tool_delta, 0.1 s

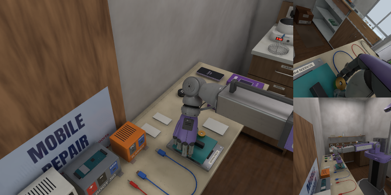R 118 674 495, 0 100 2, -32 2 -95, 23, tips 13 29 121, 23 66 123, 6 67 122, -9 31 77, -18 32 69. Base. Camera 1618, -3 65 76, 100 5 0

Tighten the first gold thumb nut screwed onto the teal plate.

R500500500497500547483t508539478i498481493m499480490r500499496l502499496 B500500500
